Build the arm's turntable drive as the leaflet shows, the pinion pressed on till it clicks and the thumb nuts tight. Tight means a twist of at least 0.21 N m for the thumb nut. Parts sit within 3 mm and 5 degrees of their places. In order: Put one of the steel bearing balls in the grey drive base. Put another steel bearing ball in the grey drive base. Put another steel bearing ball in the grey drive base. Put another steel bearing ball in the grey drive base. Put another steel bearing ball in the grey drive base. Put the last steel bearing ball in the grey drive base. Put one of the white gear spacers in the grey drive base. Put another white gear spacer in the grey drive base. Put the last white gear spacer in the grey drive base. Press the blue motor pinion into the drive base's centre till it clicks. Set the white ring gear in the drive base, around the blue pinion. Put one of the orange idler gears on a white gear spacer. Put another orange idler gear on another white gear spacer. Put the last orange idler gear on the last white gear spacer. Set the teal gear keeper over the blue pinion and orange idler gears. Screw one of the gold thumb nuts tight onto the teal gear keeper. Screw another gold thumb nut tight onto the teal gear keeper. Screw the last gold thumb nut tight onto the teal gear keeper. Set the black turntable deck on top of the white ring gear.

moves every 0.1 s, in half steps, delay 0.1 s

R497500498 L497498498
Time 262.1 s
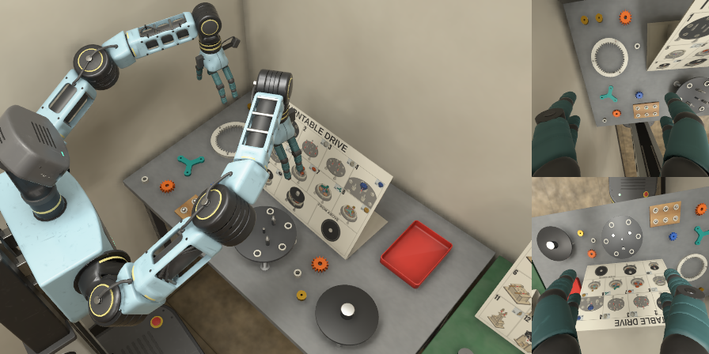C552 R499732448500600500440500580112t519434631i519566631m481566631r481434631e473691377 L456744527500600500560500420112t519566631i519434631m481434631r481566631e386702498

B501497501
B503488503
R501500496 B506477507
B508466510
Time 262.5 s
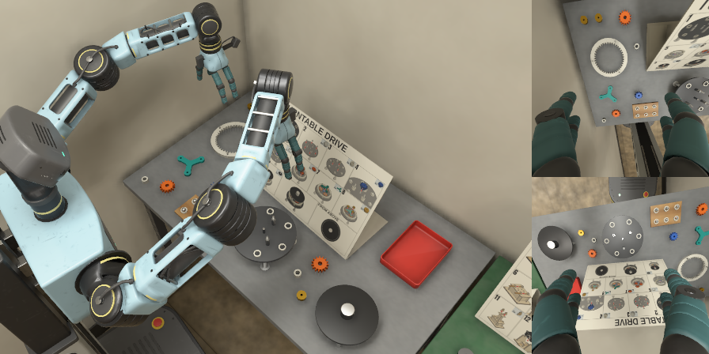C552 R500732448500600499439500579112t519434631i519566631m481566631r481434631e475691376 L457744526500600499561499421112t519566631i519434631m481434631r481566631e387702497

B511456512
B513447514
B515441517
B516437518
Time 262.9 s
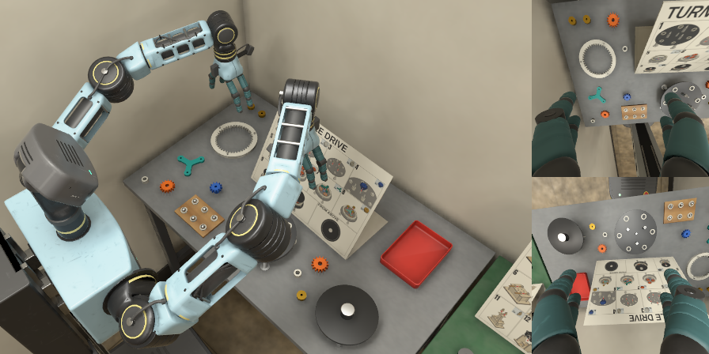C552 R515732439500600500436500577112t519434631i519566631m481566631r481434631e490691368 L468744516500600500564500423112t519566631i519434631m481434631r481566631e398702486

B516436518
B516437518
B515440517
L497500498 B514445516
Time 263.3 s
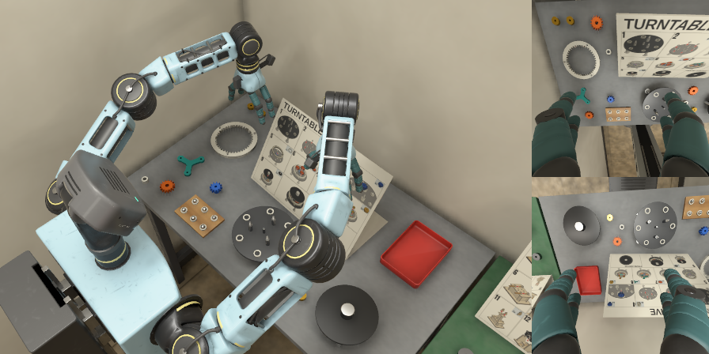C552 R534732429500600500432500573112t519434631i519566631m481566631r481434631e513691357 L484744504500600500568500427112t519566631i519434631m481434631r481566631e414702470

B512452514
B510461511
B507471508
B504483505
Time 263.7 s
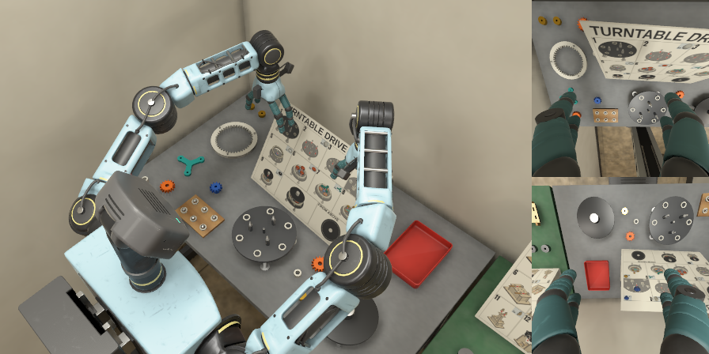C552 R550732422499600500429499571112t519434631i519566631m481566631r481434631e533691349 L496744495500600500571500430112t519566631i519434631m481434631r481566631e429702457

hold
hold
hold
hold
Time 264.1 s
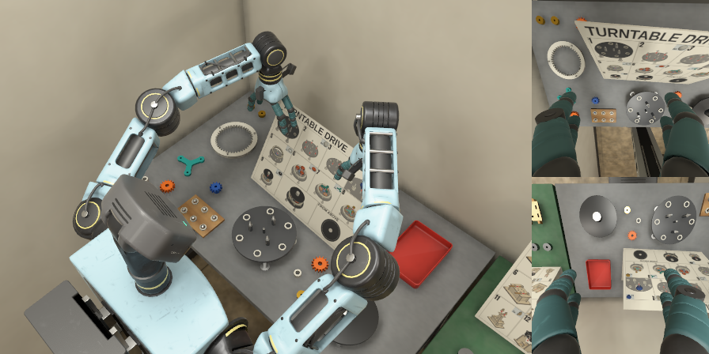C552 R549732423500600500429500570112t519434631i519566631m481566631r481434631e535691348 L496744495500600500571500430112t519566631i519434631m481434631r481566631e430702456

R504500495
hold
hold
hold
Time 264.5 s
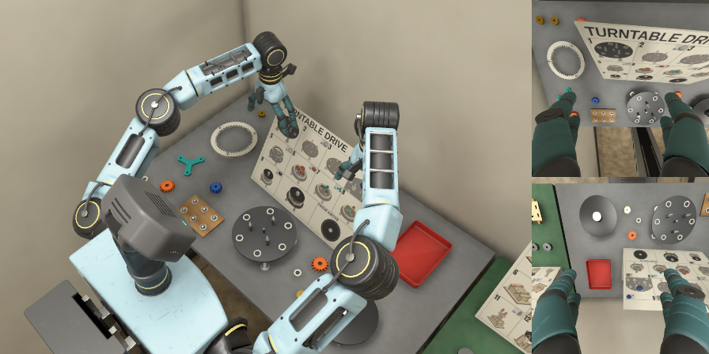C552 R550732422500600500429500570112t519434631i519566631m481566631r481434631e535691348 L496744494500600500571500430112t519566631i519434631m481434631r481566631e431702456

L488506496499496502500t500498500i500502500m500502500r500497500
L481516492495490503500t500488500i500512500m500512500r500488500
L466534486491482508500t500488500i500512500m500512500r500488500
L451548482487474510500t500489500i500511500m500511500r500489500
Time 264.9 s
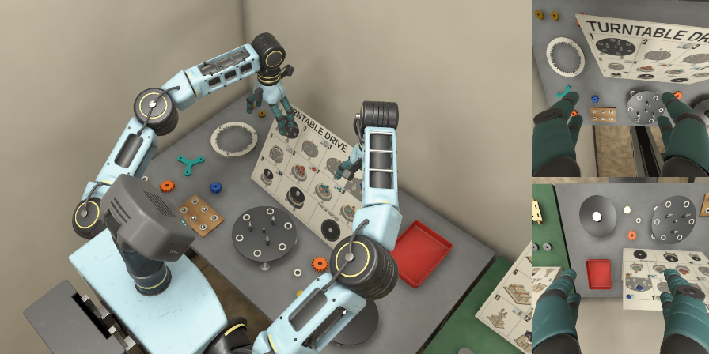C552 R550732422500600500429500570112t519434631i519566631m481566631r481434631e535691348 L494747494498600497575500433097t519556631i519443632m481443632r481557631e428702457

L439558480483468512500t500489500i500511500m500511500r500489500
L433564478480466512500t500489500i500511500m500511500r500489500
L432566477480464512500t500489500i500511500m500511500r500489500
L432566477479464511500t500489500i500511500m500511500r500489500
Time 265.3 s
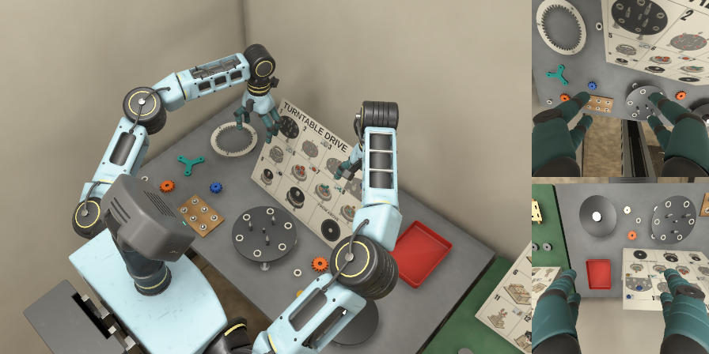C552 R550732423500600500429500570112t519434631i519566631m481566631r481434631e535691348 L484756491493599488585500447075t519545631i519454632m481454632r481546631e421705461

L432566477480464510500t500489500i500511500m500511500r500489500e448524518
L433564478478464508500t500489500i500511500m500511500r500489500
L432564477478464508500t500488500i500512500m500512500r500488500
L432564477477464507500t500488500i500512500m500512500r500488500
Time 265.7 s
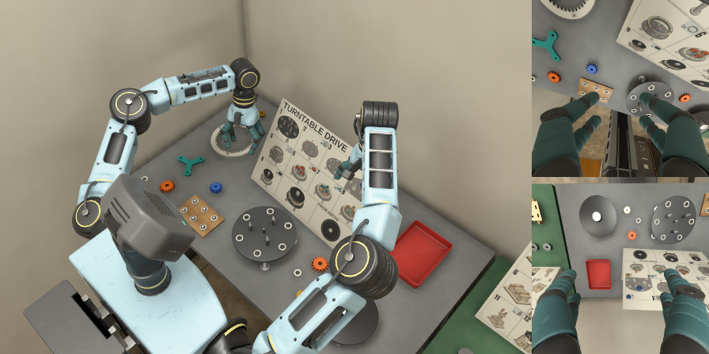C552 R550732423500600500429500570112t519434631i519566631m481566631r481434631e535691348 L472769487491596473595500468045t519529632i519468632m481468632r481532632e409710465

L430566478476464504500t500487500i500513500m500513500r500487500
L430566478476464504500t500494499i500513499m500513499r500487499
L430566478478464503500t500494499i500507499m500507499r500494499
L432566477476464501500i500506500m500506500r500494500
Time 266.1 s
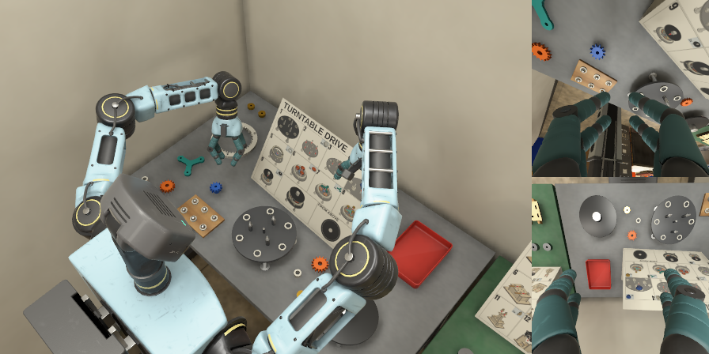C552 R550732423500600500429500570112t519434631i519566631m481566631r481434631e535691348 L460780484496591459599500489020t519518631i519482631m481482631r481518631e398717467

L432566477476464501500t500492497i500510496m500510496r500489496
L432566477476464499500t500499500i500503500m500503500r500497500
L430566478477464497500t500493497i500512495m500512495r500488495
L430566478477464497500t500503501i500498501m500498501r500503501e444526484
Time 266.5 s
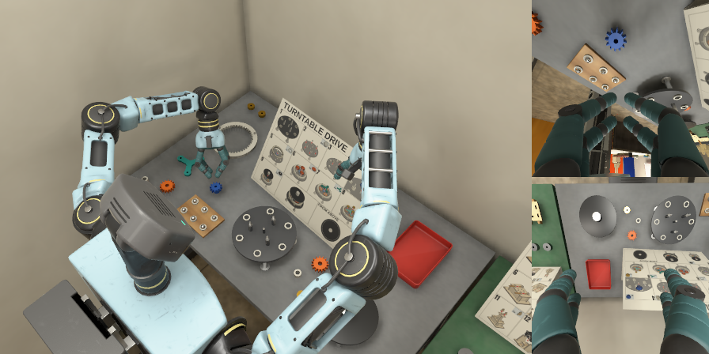C552 R550732423500600500429500570112t519434631i519566631m481566631r481434631e535691348 L450790481504585448600500508010t519513630i519487630m481487630r481512630e389721466

L430566476478464496500t500503502i500496502m500496502r500504502
L432564477478464496500
L439562480481468495500
L450556483484472495500
